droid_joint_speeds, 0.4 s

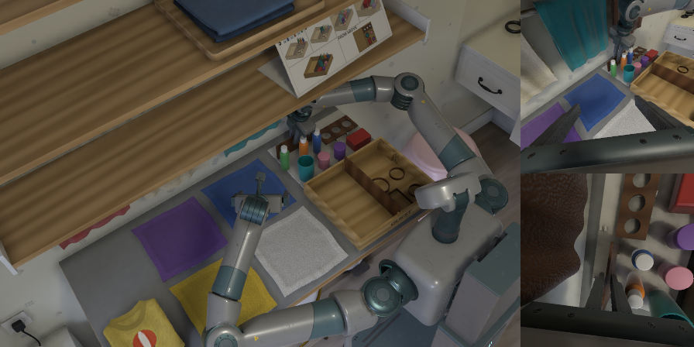R joints 106 19 -97 78 -89 84 -24, 748 -80 67, 27 -3 -96, -96 11 -27, 15. L joints 106 69 -67 126 -77 72 -161, 532 244 230, 51 -50 -70, -70 -71 0, 128. Torso joints 549. Base. Camera -301 830 1588, 52 -36 -78, -65 -75 -8

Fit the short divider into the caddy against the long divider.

[0.00, 0.00, 0.00, 0.01, 0.00, 0.01, 0.01, 0.92, 0.00, 0.00, 0.00, 0.00, 0.00, 0.00, 0.00, 0.00, 0.000, 0.000, 0.000, 0.000]
